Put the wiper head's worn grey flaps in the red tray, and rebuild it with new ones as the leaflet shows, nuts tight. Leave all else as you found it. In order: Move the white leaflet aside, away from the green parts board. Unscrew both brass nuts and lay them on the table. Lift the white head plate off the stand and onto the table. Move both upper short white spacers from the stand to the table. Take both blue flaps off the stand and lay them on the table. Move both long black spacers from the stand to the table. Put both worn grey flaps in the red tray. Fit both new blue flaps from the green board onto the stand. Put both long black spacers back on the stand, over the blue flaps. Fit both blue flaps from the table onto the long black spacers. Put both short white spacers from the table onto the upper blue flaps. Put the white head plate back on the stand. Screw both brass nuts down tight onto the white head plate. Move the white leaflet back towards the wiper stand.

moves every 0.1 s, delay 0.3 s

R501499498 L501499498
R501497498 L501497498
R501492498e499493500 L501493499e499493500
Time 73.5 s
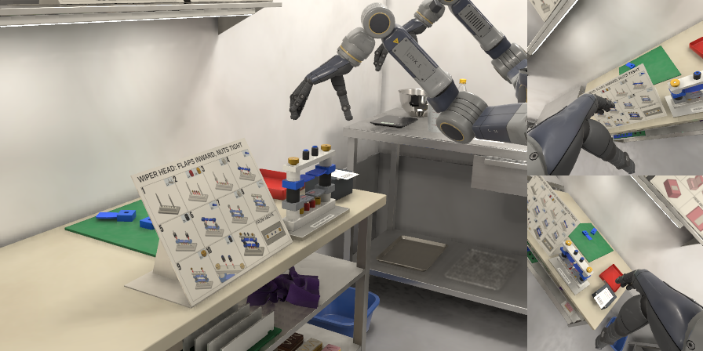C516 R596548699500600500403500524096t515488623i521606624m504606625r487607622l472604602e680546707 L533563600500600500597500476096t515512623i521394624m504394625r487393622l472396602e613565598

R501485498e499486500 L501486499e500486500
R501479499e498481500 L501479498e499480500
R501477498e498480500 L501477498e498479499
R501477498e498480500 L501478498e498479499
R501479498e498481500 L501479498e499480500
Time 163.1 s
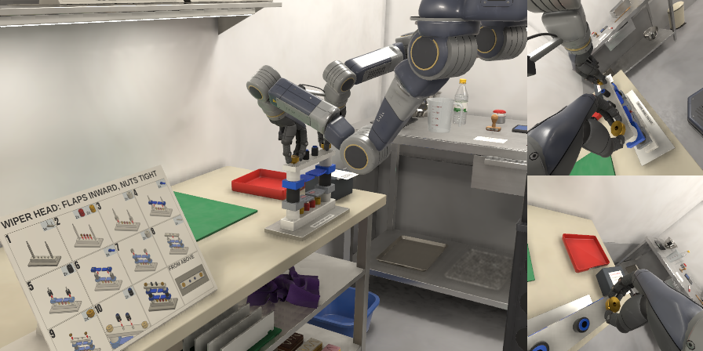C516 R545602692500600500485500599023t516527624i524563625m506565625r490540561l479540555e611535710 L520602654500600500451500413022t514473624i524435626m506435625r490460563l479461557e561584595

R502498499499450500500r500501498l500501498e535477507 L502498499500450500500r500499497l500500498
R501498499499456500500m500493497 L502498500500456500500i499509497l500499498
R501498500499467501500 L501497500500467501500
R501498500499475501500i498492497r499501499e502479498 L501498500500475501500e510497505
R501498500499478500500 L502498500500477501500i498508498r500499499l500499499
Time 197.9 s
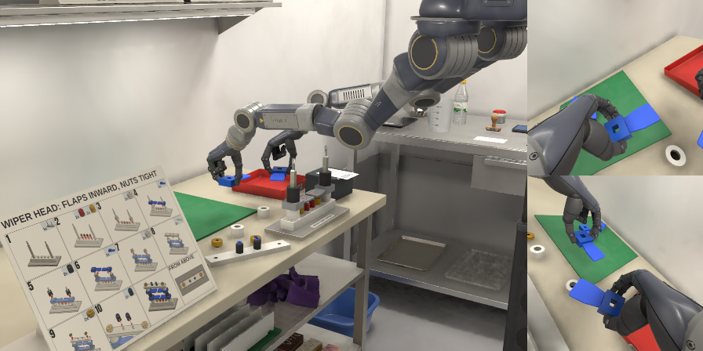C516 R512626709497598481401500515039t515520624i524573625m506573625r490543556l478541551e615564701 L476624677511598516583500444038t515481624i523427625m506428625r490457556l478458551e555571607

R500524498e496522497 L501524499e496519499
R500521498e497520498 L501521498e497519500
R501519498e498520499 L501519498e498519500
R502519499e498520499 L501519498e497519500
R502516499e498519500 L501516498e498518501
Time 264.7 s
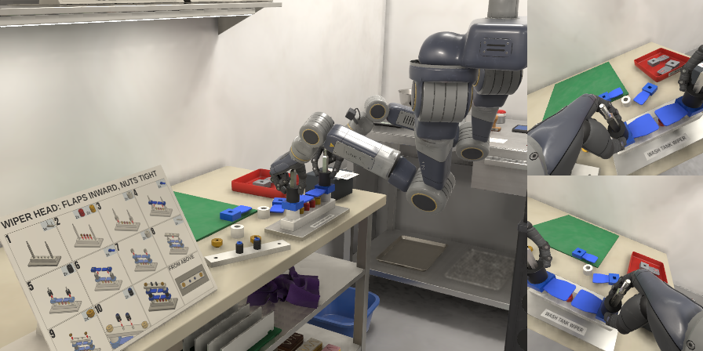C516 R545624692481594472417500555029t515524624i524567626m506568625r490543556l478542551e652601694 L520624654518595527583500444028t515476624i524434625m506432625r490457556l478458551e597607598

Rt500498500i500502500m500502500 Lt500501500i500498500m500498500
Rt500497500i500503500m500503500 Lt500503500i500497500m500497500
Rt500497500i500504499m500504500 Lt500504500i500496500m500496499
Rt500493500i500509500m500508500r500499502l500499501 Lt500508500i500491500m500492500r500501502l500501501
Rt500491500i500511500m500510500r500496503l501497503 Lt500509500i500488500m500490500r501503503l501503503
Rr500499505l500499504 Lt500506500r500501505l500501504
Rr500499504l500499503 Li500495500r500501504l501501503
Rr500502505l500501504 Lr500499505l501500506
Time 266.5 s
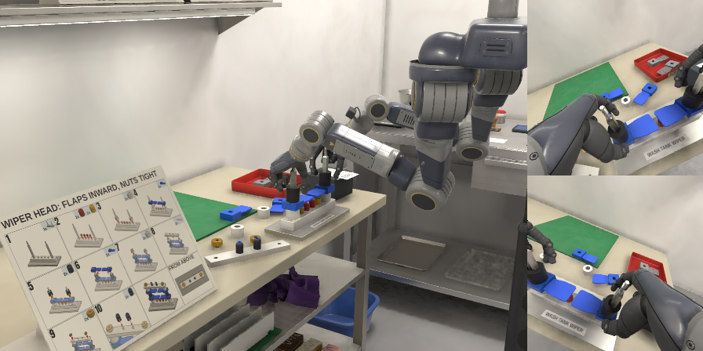C516 R545623692481594472417500556055t515512625i524581626m506581625r490540566l479539559e652601694 L520623654518595527583500444054t515488625i524419625m506419625r490460566l479460559e597607599

R500456499e486476520 L500456499
R498457500e484476518 L498457499
R488466504501498499500e479476516 L488467504
R472482512502494499500e473477512 L472485513499500501500
R460496519502492499500e469480508 L463503518498500501500
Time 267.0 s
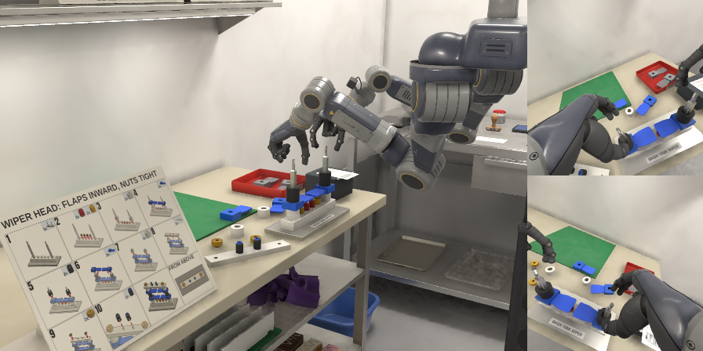C516 R545601692481594472417500556055t515512625i524581626m506581625r490540566l479539559e646591704 L520601654518595527583500444054t515488625i524419625m506419625r490460566l479460559e594597610

R457504521502492499500e468483504 L461516519497499502500
R463515518503492499500 L464525517498499502500
R473529513504492500500 L470532515498500502500
R481541508504491500500 L474536513498500502500
R486546506504491500500 L475538512499499502500
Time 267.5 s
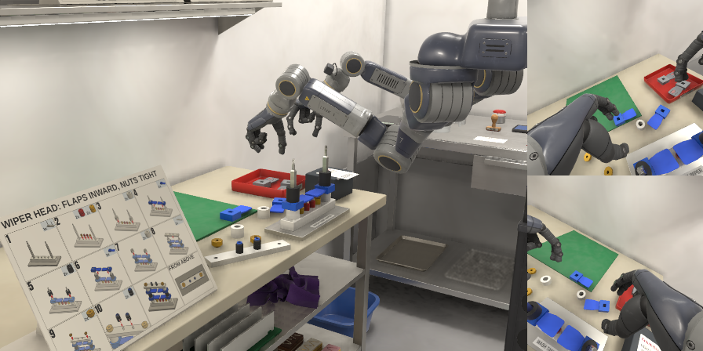C516 R527595701487595473411501545055t515512625i524581626m506581625r490540566l479539559e631579709 L503599662516596523583499445054t515488625i524419625m506419625r490460566l479460559e582588618

R488548505504491499500e491511491 L475540512499499502500
R489549504503492499500e490509491 L475541512498499503500
R489548504503492500500e489510489 L475541512498499503500
R490547504504492500500e486509488 L475540512499499502500
R492545503503494500500e485509488 L480539510499499502500
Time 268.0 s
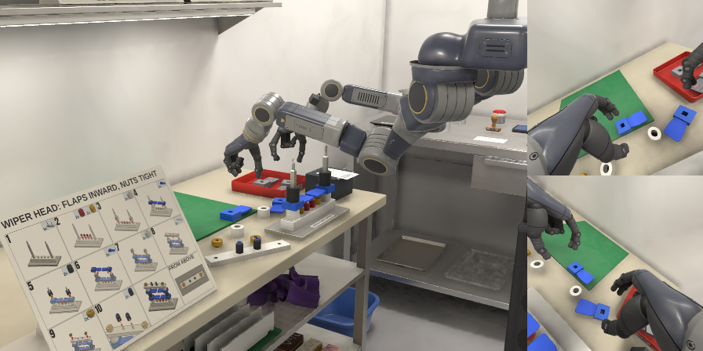C516 R518618706493597477404500529055t515512625i524581626m506581625r490540566l479539559e624583705 L487619670514597519583499445054t515488625i524419625m506419625r490460566l479460559e571589615

R495540501502496500500 L487537506
R499529500 L495529503500500501500
R501512499 L500514500
hold
hold
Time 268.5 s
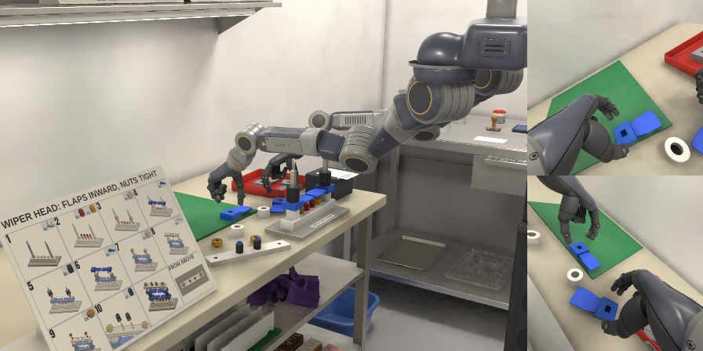C516 R513643708497598481402500518055t515512625i524581626m506581625r490540566l479539559e617588699 L476640676511598516584499445054t515488625i524419625m506419625r490460566l479460559e559587612

hold
R500506500500499500500 L501507499501499501500
R500513500 L502514499501498501500
R501515500501499500500 L502516499
R501512499 L501513499
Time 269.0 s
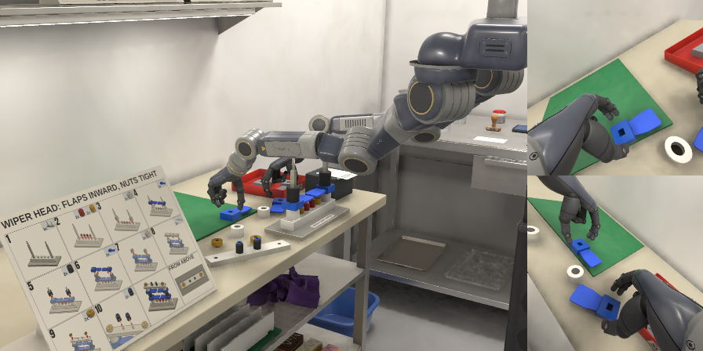C516 R513645709496598481402500518055t515512625i524581626m506581625r490540566l479539559e617589698 L476643676510598516584500445054t515488625i524419625m506419625r490460566l479460559e558587611

R501507498500500500500 L501508498
hold
hold
Lm500499500
Rm501500500
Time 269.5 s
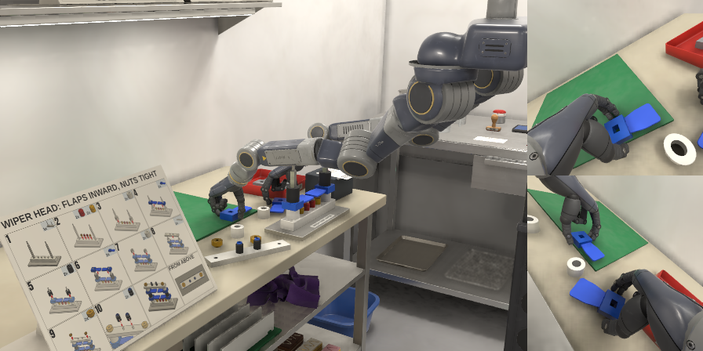C516 R513651709497598481401500516055t515512625i524581626m506581625r490540566l479539559e616591696 L476649676510598517585501447054t515488625i524419625m506419625r490460566l479460559e558589610

hold
R501500499
R500500499 Lm500499501
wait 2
Rt500504500i499496500m499496501 Lt500496500i500504500m500504500
Rt500505500i499495500 Lt500495500i500505500m500505500
Ri500495500m499495501 Li500505500m500505500
Rt500505500i500494500m500495500 Lt500496500i500505500m500505500
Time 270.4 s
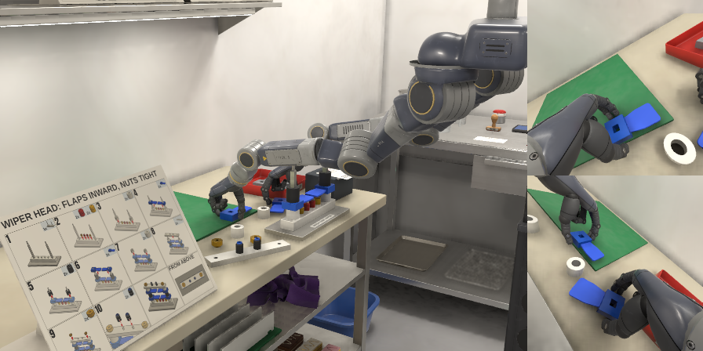C516 R513651709497598481401500516054t515512625i524581626m507581625r490540566l479539559e615590696 L476649676509598517585501447054t515488625i524419625m506419625r490460566l479460559e558589610

Ri500494500m500494500 Lt500501500i500505500m500505500
Rt500504500i500494500m500494500 Li500505500m500505500
Rt500499500i500499500m500494500 Li499500500m500505500
Rt501505499i500497499m500498499 Li500499500m500506500
Rt501511498i499495498m500497498r500500498l500500498
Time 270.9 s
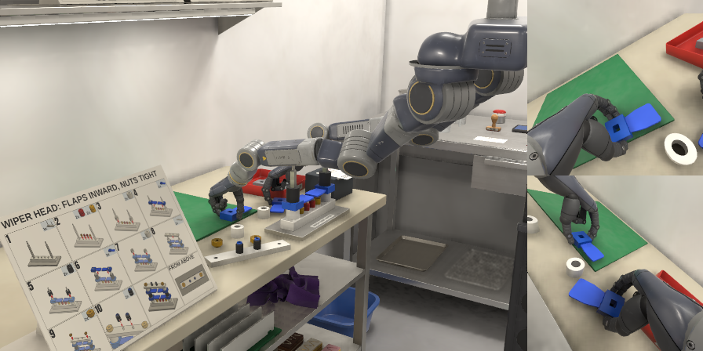C516 R513651709496598481401499516042t515517625i524574626m506575626r490540566l479539559e615590696 L476649676509598517585501447044t515484625i524426625m507424625r490460566l479460559e558589610

Rt501517497i499493498m500495498r500500497l501500497 Lm500506500
Lt500498500i500501500m500502500
Ri499492499m500494499r500500497l501501497 Lt500492499i500504499m499504498r500500499
Rr500500497 Lt501486498i499506499m499506498r500500497l500500497
Rl500500498 Lt501485497i499507498m499508497
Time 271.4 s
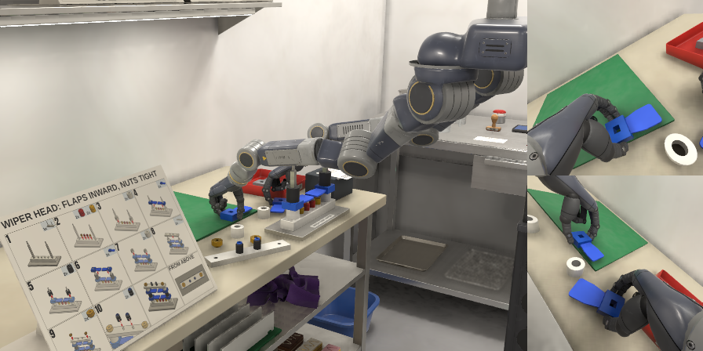C516 R513651709497598481401500516039t515519624i524573625m507573625r490540564l479539557e615590696 L476649676509598517585501447043t515485625i524426626m507427626r490460566l479460559e558589610

R501497499r500500497l500500498 L501496498t501486498i499506499r500500497
R502480498 L502480498t501486498i499507499m500509498r500500497l501499498
R502461498500501500500r500501497l500501498e506488512 L505462497500500500500t500491499i500505500m500507499l501499498e510494510
R506450496500504500500e510486515 L514454493t500490499r500500497l501499498
R510448494500507500500e512488514 L523454488i500505499r500500497l500500498
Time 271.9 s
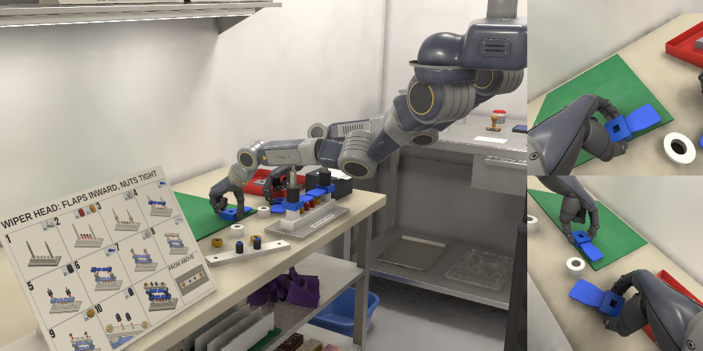C516 R513650709497598481401500516039t515519624i523572625m507573625r490540560l479540554e615590696 L476648676510598516585501447039t515482624i523428625m506428625r490460562l479460556e558589610

R512448493500508500500r500501498l500501499e511487513 L527456486t500487498l500500498
R512448492500508500500e508486512 L527457485500501499500t500486498i499506499m500507498r500499497l500500498
R512449492500508499500e505484511 L527458485t501485498l500499498
R512449492500509499500r499501499l500501499e503483511 L527458485
R515450491500510500500e503483510 L528458485t501485497r499499499l500499499
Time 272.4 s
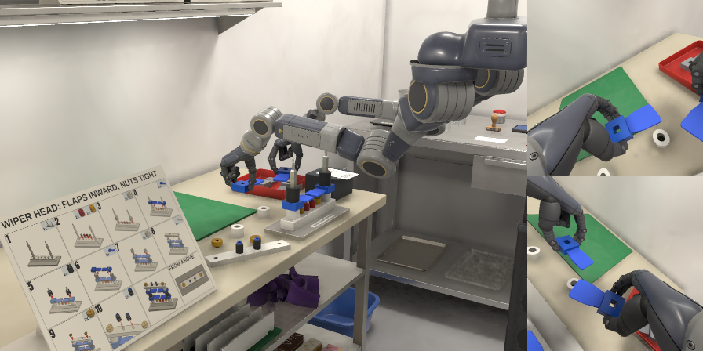C516 R517623707494598482404499527039t515519624i523572625m507573625r490541557l479541552e622585703 L486624671509598517585501447039t515483625i524429625m506429626r490460558l479460553e570590614

R519453488499510500500e505484509 L530459484500501500500r499498499
R529465484499509500500e512492507 L533463482
R538480479500508499500e520501505 L537469481499501499500
R541491477500507499500e522508501 L539479480499501499500
R538498478500507499500e522511499 L537489481
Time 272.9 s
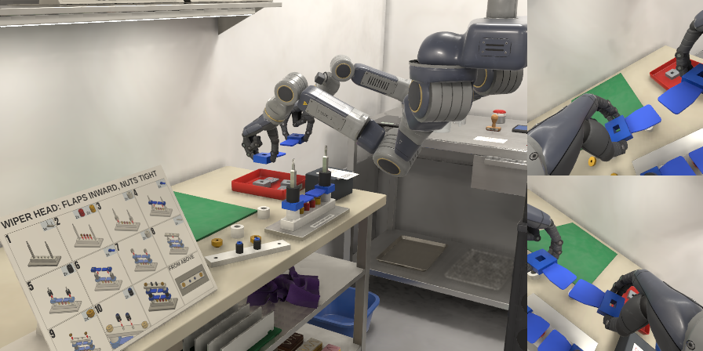C516 R526597702491598483410499544039t515519624i523572625m507573625r490542556l478542551e627576709 L502602663509598517584502446038t515482624i523428626m506429626r490458556l478458551e581590616

R527507484500505499500e517511497 L526502485
R515512490 L514510491
R505509495499500499500 L505509496
L501503498
R500500498
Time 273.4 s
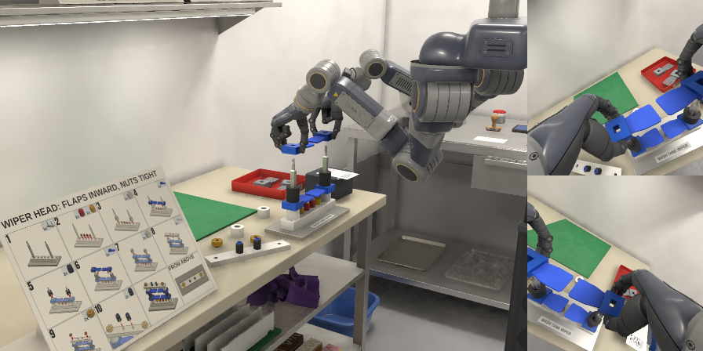C516 R545596693489598485416499555039t515519624i523572625m507573625r490542556l478542551e638580710 L520596654509598516584501445038t515482624i523428626m506429626r490457556l478458551e592594614

R501499498500500500500
L501499498
R501501497499502501500 L499501498502500500500
R500504497498503502500 L497502498504500499500
R499505498499502501500 L498504498
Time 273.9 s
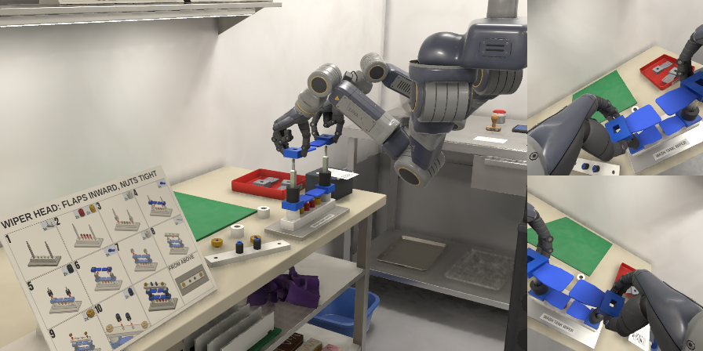C516 R545597692490598484416500555039t515519624i523572625m507573625r490542556l478542551e640582709 L520598654510598516584500445038t515482624i523428626m506429626r490457556l478458551e594595612

R500505499 L500505498502500500500
R500505498 L501505498
R501504498 L501504499
R501502498 L500502499
hold
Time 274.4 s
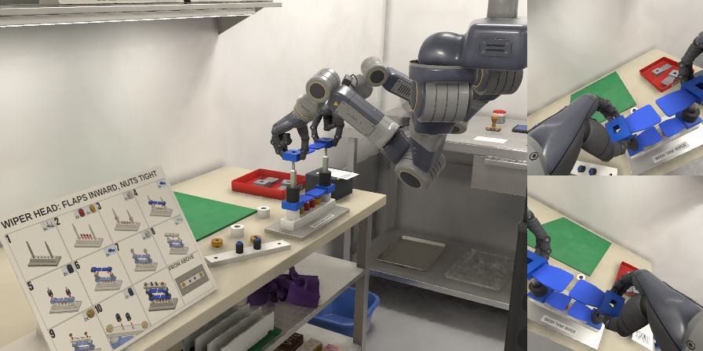C516 R545600692488598482418500557039t515519624i523572625m507573625r490542556l478542551e641584708 L520600654511597520584502445038t515482624i523428626m506429626r490457556l478458551e594597611

hold
hold
R500507499 L501507498
R500515499 L501515498
R501516498 L500516498
R501513498e505506497 L500514498
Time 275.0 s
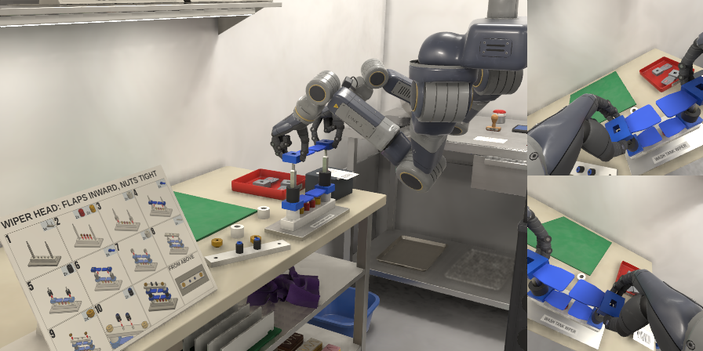C516 R545601692488598483418500557039t515519624i523572625m507573625r490542556l478542551e641585707 L520601654511597520583502445038t515482624i523428626m506429626r490457556l478458551e594598610

R500513498e504505497 L501514499500500500500
R500514499e504506495 L501515499
R500518498e505509493 L500517499
R500519498e505510493 L500519498
R500516498e504508494 L500516498
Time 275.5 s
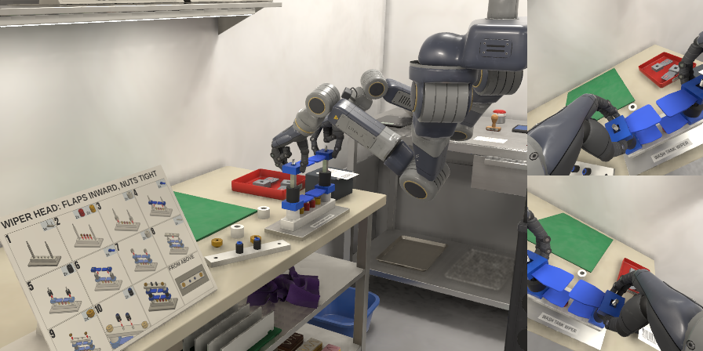C516 R545609692488598483418500557039t514519624i523572625m507573625r490542556l478542551e644589705 L520609654511597520583502445038t515482624i523428626m506429626r490457556l478458551e596602605

R500512498e503505496 L500512498
R501506498 L501506498
hold
Rt503514497m499494498r500501500
hold
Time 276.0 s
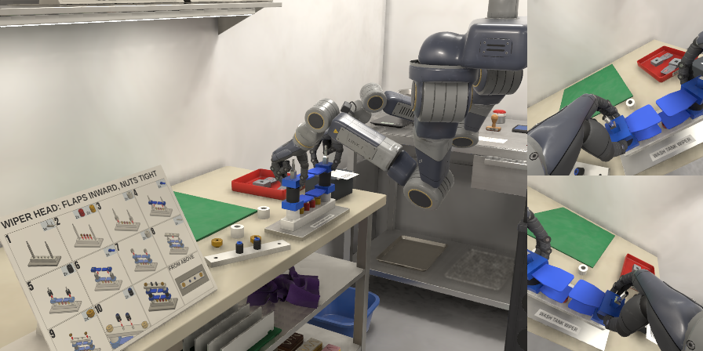C516 R545618692488598483418500557039t514519624i523572625m507573625r490542556l478542551e646594701 L520618654511597520583502445038t515482624i523428626m506429626r490457556l478458551e597606600

R500500498t502511498i500494499m499495499 L500500499t500490499i500505499m500506499
Rt500504500i500498500m500498500r500499500 Lt500496500i500502500m500502500
Rt499499500i500501500m501501500 Lt500501500i500499500m500499500
Rt500498500i500502500m501502500 Lt500502500i500497500m500498500
R500500499t500497500i500503500m501503500 Lt500503500i500496500m500497500
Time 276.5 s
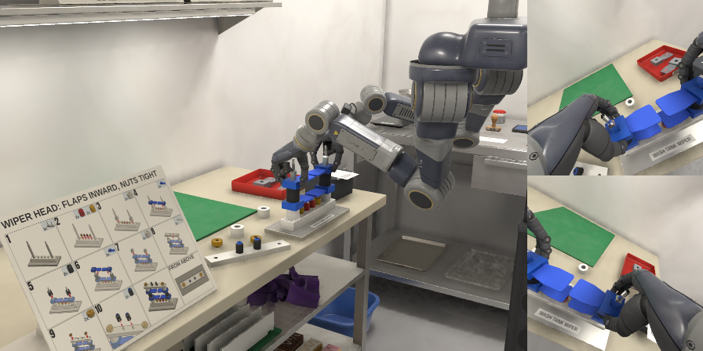C516 R545619692488598483418500557039t515519624i523572625m506573625r490543556l478542551e647594701 L520619654511597520583502445038t515482624i523428626m506429626r490457556l478458551e597606600

Rt500496500i500504500m500504500 Lt500504500i500496500m500496500
Rt501495500i500506500m500505500r500499504l500498503 Lt500505500i500494500m500493500r500502504l501502502
Rt501498500r500499503l500499503 Lt500501500r500501504l500501503
Rr500499507l501498506 Lr500502507l501502506
Rl501499503 Lm500499499
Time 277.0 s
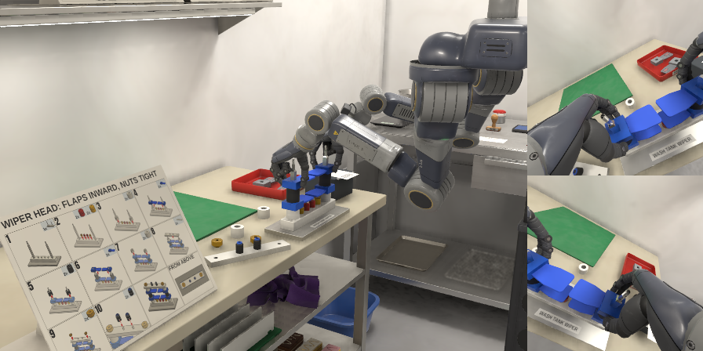C516 R545619692488598482418500557046t514516624i524576626m507576625r490542556l478542551e647594701 L520619654511597520583502445046t515486625i524424626m507425626r490457556l478458551e597606600

Lr500500504l500500503
Rr500500502l500500502 Lr500500502l500500502
R500498498m499500500r500500502 L500498498r500500502l500500502
R500496498r500500502 L500496498
R501491498r500500502l500500502 L501492499r500500502
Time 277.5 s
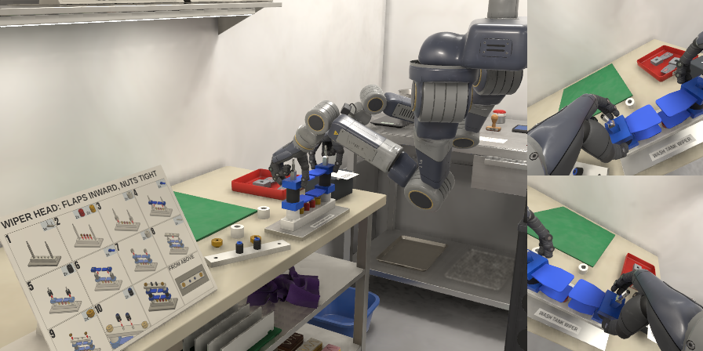C516 R545619692488598483418500557052t515513624i524581626m507580625r490541563l479540556e647594701 L520619654511597520583502445052t515487625i524420626m507420625r490459564l478460557e597606600

R501477499 L501479499
R500463499 L500466499
R500457498l501499501e486477516 L500461498e494480524
R498457498e484475516 L499463498e493479524
R487466496500501500500e475477511 L494473497e489483518
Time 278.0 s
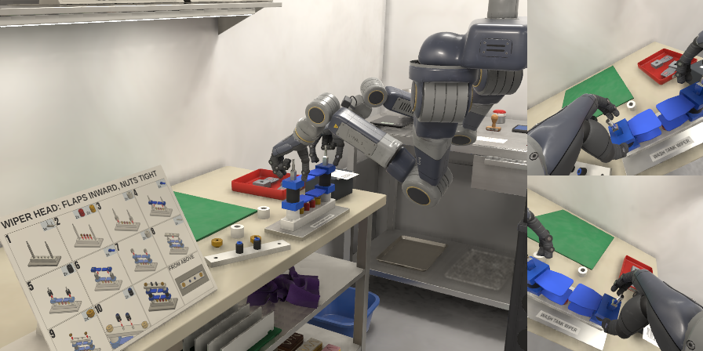C516 R545612692488598483418500557052t515513624i524581626m506580625r490541566l478540559e645592703 L520612654511597520583502445052t515487625i524420626m507420625r490459566l478461559e596604602

R473479493500502500500e466480506 L486487495499500500500e486488511
R463498491501503499500 L478508494e486498503
R459514490501503499500 L473526492499501500500e486506495
R461527490501503500500 L472533492e487509492
R467534492501504500500 L472533492499500501500e487508492
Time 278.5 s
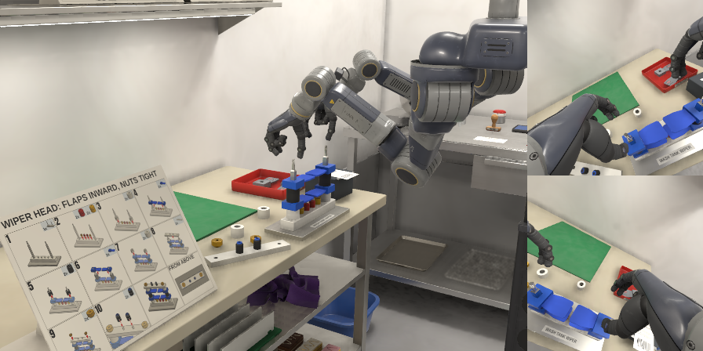C516 R537595691487598483419500559052t515513624i524581626m506580625r490540566l479539560e633580709 L515599653510598519583502445052t515487625i524420626m507420625r490459566l478460559e591595612

R472539493501504500500 L473533492e486507493
R473541494501503501500 L473532492499500501500
R473542494502503501500 L472532493
R473541494501503500500 L472533493499500501500
R473541493501503500500e478506482 L473533492
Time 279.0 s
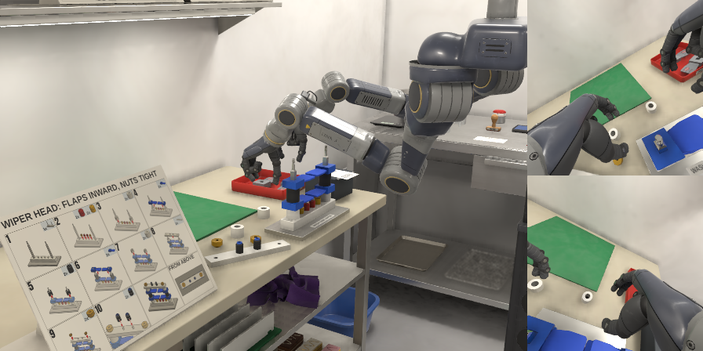C516 R517612687488598485423501564052t515513624i524581626m506580625r490540566l479539560e617581704 L499617650511598517583501444052t515487625i524420626m507420625r490459566l478460559e584599609

R475541494501504500500e478504481 L475532493
R482540496e484506482 L482532495499500501500
R491536497501501501500e491508486 L491529497
R498522499501501501500 L497518498
R501507500
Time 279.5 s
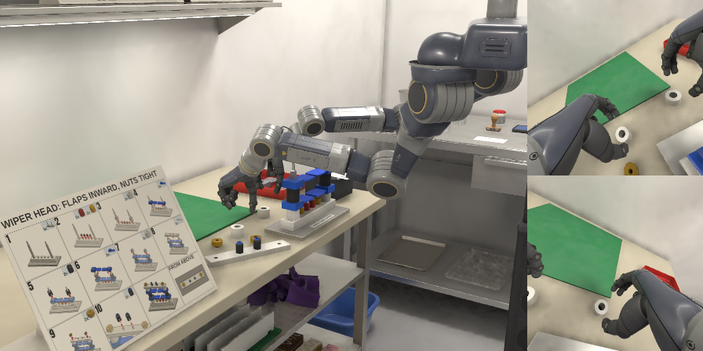C516 R502634684488598487427501569052t515513624i524581626m506580625r490540566l479539560e606585694 L484636646510598515583500444052t515487625i524420626m507420625r490459566l478460559e574601606

hold
hold
hold
hold
hold
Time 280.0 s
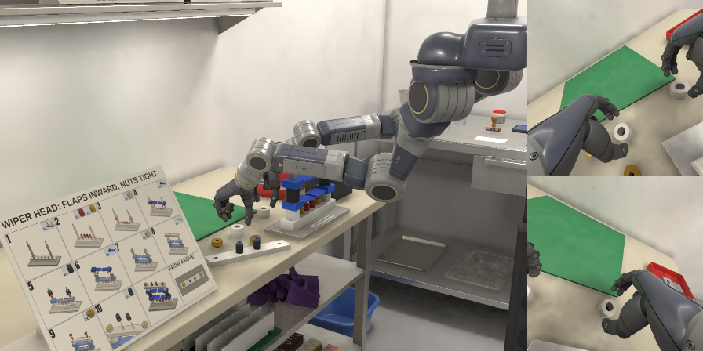C516 R501642683488598488428500569052t515513624i524581626m506580625r490540566l479539560e604587690 L483642646509599514583500444052t515487625i524420626m507420625r490459566l478460559e573602604

L501499500
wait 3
R501507500t500502500i500499500m500499500 L500507500500499500500t500498500i500501500m500501500
R501515500t500507500i500497500m500497500r500500498l500500498 L500514500t500493500i500504500m500503500r500500498l501500499
R501517500t500502500i500499500m500499500r500500499l500500499 L501517499t500498500i500501500m500501500r500501500l501500500
R501514500500500500500t500507499i500496499m500496499r500500499 L501515499t500493499i500504499m500504499r500500499l500500499
R501508499t500499500i500498500m500499500r500500501l500500501 L501508499t500501500i500501500m500501500r500500501l500500501
Ri500499500
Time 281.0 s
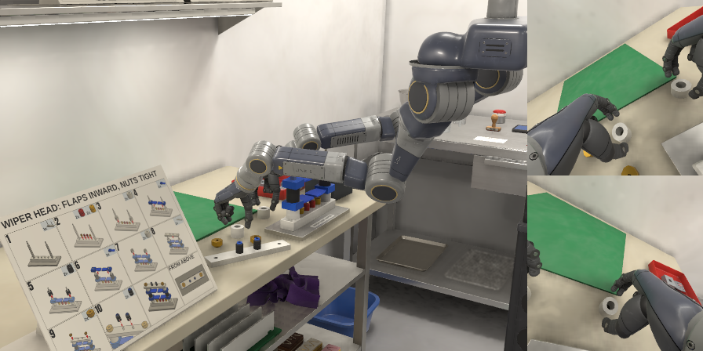C516 R501646684488598488428500569049t515515624i524580626m506579625r490540566l479539560e604589689 L482645646509599514583500444049t515485625i524421626m507420625r490459566l479460559e573602603

Li500499500
hold
Rt500504500i500496500m500496500 Lt500496500i500505500m500504500
Ri500495500m500495500 Lt500495500i500505500
Rt500504500i500495500 Lt500494500m500505500
Rt500504500i500495500m500495500 Lt500495500i500505500m500505500
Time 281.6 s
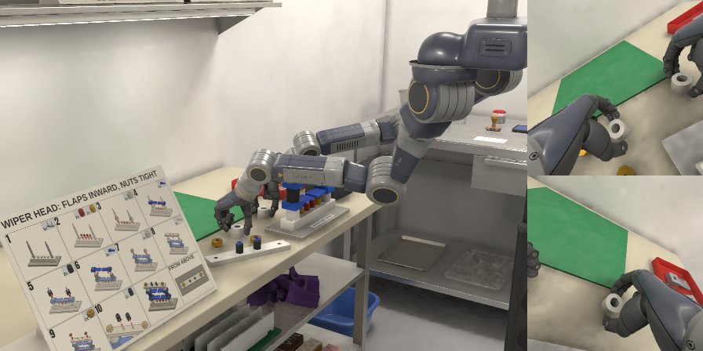C516 R501650684488598487428500569046t515517624i524577625m506577625r490540566l479539560e604590688 L483650646509599514583500444046t515483625i524423625m507422625r490460566l479461560e573603602

Rt500504500i500495500m500495500 Lt500495500i500505500
Ri500495500m500495500 Lt500495500i500505500m500505500
Rt500504500i500495500m500495500 Lt500500499i500505500m500505500
Rt500501500i500499500m501500500 Lt500496499i500502500m500501500r500500499
Rt500506499i500498499m500498499r500500499l500500499 Lt501490498i499503499m500502499r500500498l500500498
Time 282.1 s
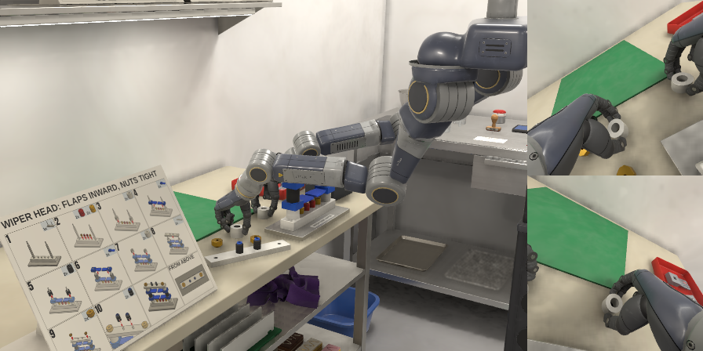C516 R501650684488598487428500569033t515523624i524570625m506570625r490540566l479539560e604590688 L483650646509599514583500444032t515477625i524431625m507429625r490460566l479461560e573603602

Rt501512497i499496498m500497498r500500497l501500497 Lt501484496i499504498m499503498r500500497
R501497499t501514497i499494498m500494498 L501497499t501486497m499505498r500500497l501500497
R502480500r500500497 L501481500t501487497i499507498m500507498r500500497
R505462500500499500500i499492498m500494498r500500497l501501497e502489512 L504464500r500500497l501499498e500491511
R513455501500498500500i499492499e509488518 L511456501r500500497l500500498e504490513
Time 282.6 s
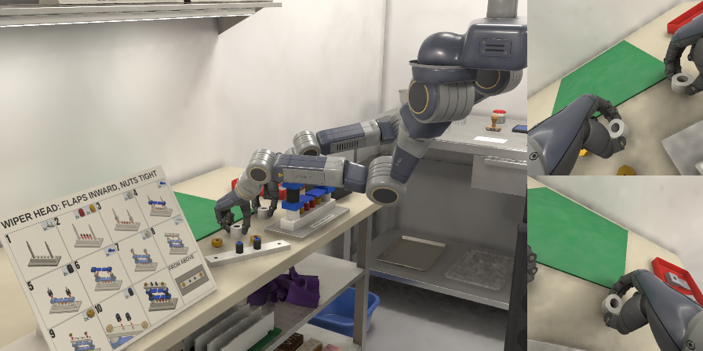C516 R501650684488598487428500569030t515524624i524568625m506568625r490540565l479539559e604590688 L483650646509599514583500444029t515475624i524432625m506430625r490460565l478460558e573603602

R522455503500497500500r500500497e515491520 L518456503r500500497l500500498
R527456505500496500500i499493499r500500497l500500498e519493519 L521456504
R528456505500496499500e519491518 L523456504500500499500r500499497l500499498
R528456504500496499500r500501497l500500498e517489517 L523456504
R527456504500496500500e516488516 L523457504
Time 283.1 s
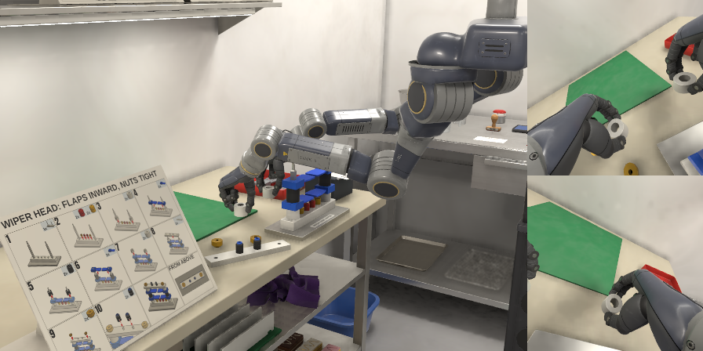C516 R506632685488598487426499567029t515524624i524568626m506568625r490540561l479540555e608586695 L486632647509599515583501445028t515474624i524432625m507430625r490460560l479460555e576600606

R528456504499496500500e516487515 L523457505r500499498l500499498
R529457504499496499500r499501499l500501499e516487514 L524457505
R534461505500496499500e519489513 L528460505
R538467506500496499500e524492512 L533465505r500499499
R540477506500496500500t502513497r500501499l500501499e529498509 L536476506
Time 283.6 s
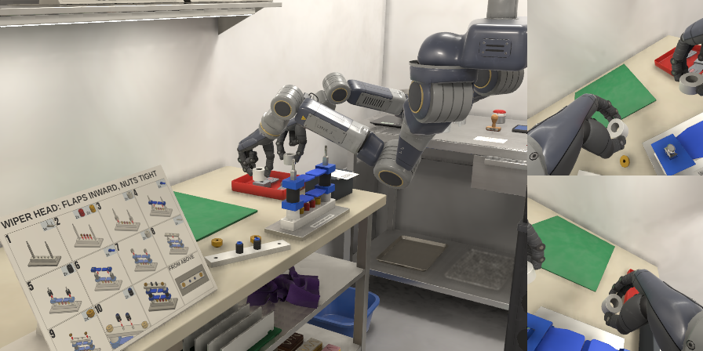C516 R521608687488598487421499562029t515524624i524568626m506568625r490541557l479540552e619580705 L499608650509598515583500445028t515474624i524432625m507430625r490459557l478459553e581595612

R539488505500497500500e531504505 L535487507
R529501504499498499500e526508501 L525500504
R516509502e517509498 L513509501
R505508499500499499500 L504509500
R500503498
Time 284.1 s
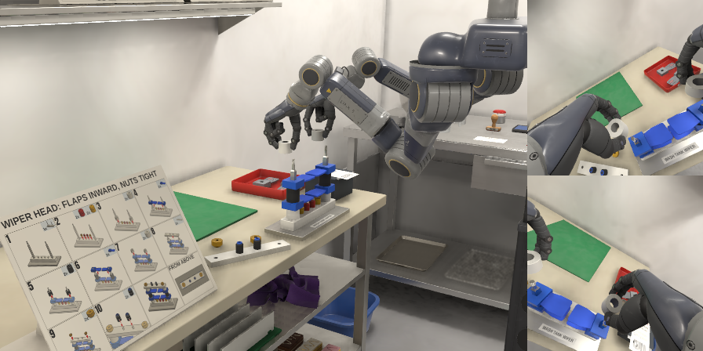C516 R541593691489598486417499556029t515524624i524568626m506568625r490542556l478541551e634578710 L517593654509598515583500445028t515474624i524432625m507430625r490458556l478458551e590592615

L500500498
hold
R502499499
R501503498499500501500 L502502498499500502500
R500508498 L501506497499500503500
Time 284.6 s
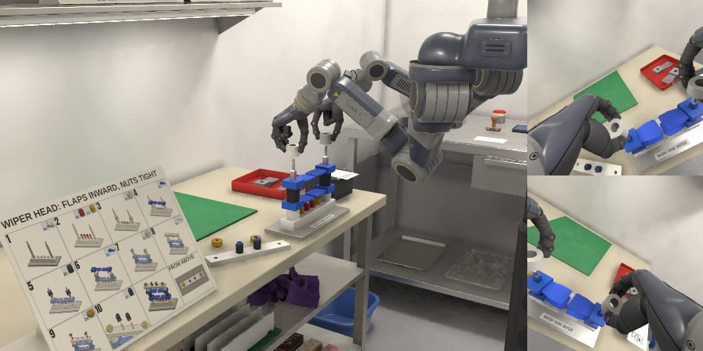C516 R545596692491599485417500555029t515524624i524568626m506568625r490542556l478542551e638581709 L520596654510598515583500445028t515474624i524432625m507430625r490458556l478458551e592594613

R500513498499500501500 L501512497499500502500
R500517499 L500517498
R500517499 L500519499
R500516499 L501518499
R500515498e504506496 L501516498
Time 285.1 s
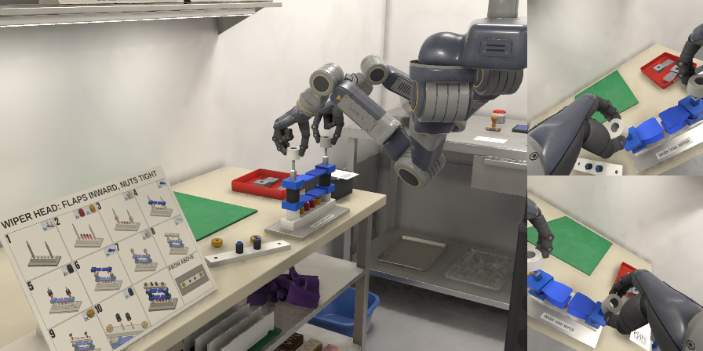C516 R545600692490598484417500555029t515524624i524568626m506568625r490542556l478542551e640584708 L520599654507599513583501445028t515474624i524432625m507430625r490458556l478458551e594597611

R501514498e504505497 L500515498
R501513498e504506496 L500515498
R501512498 L500513498
R500506498 L501507499t500488498r499499500
L501502499
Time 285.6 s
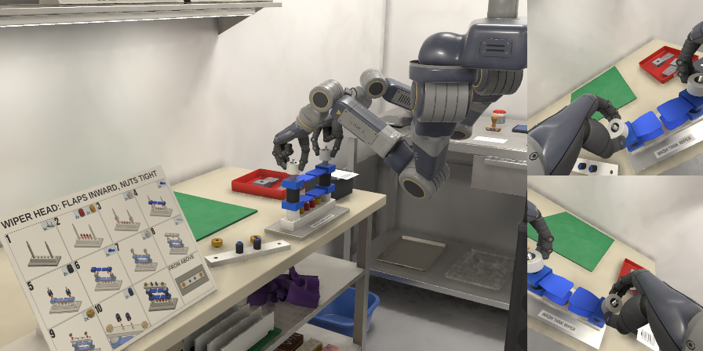C516 R545609692489598484417500555029t515524624i524568626m506568625r490542556l478542551e643589705 L520609654507599513583501445028t515474624i524432625m507430625r490458556l478458551e595602605

hold
hold
Rt501509498i500495499m500496499r500501500 Lt500490498i500504499m499505498
Rt500503500i500498500m500499500r500501500 Lt500497500i500502500m500502500
Rt500499500i500501500m500501500r500499500 Lt500501500i500499500m500499500
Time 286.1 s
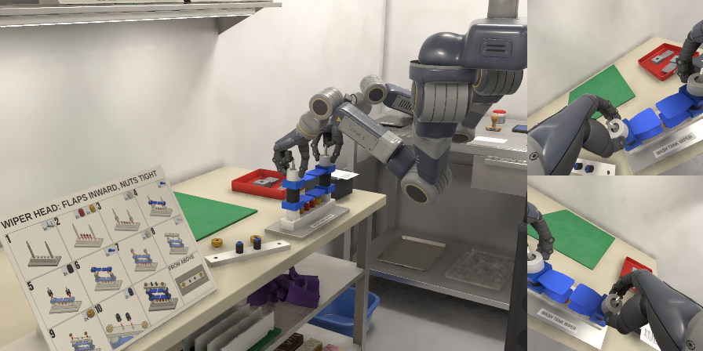C516 R545612692489598484417500555029t515524624i524568626m506568625r490542556l478542551e644590704 L520612654507599513583501444028t515475625i523432625m507431625r490457556l478458551e596604603

Rt500498500i500502500m500502500r500499500 Lt500502500i500498500m501498500
Rt500497500i500504500m500503500 Lt500503500i500496500m500496500
Rt500496500i500504500m500504500 Lt500504500i500496500m500496500
Rt500492500i500509500m500509500r500500503l501498502 Lt500509500i500491500m500492500r500502503l501502502
Rr500499503l500498505 Lm500494500r500501503l501503503
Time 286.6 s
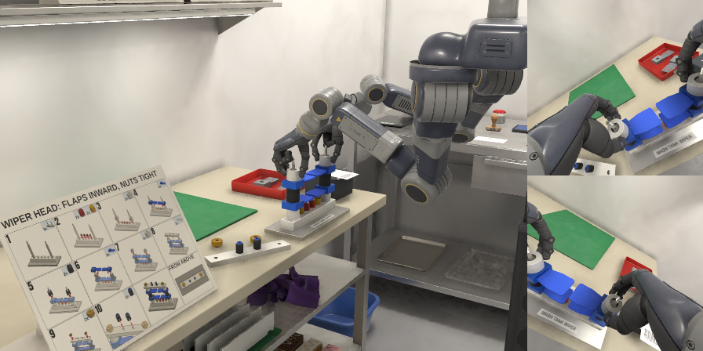C516 R545612692489598484417500555033t515522624i524570626m506570625r490542556l478542551e644590704 L520612654507599513583501445032t515477625i524430625m507429625r490457556l478458551e596604603

Rr500499507 Lr500502507l500501504
Lr500500504l500501503
Rl501500504 Lr500501503
Rr500500502l501500504 Lr500500502l501500502
Rr500500502 Ll501500502
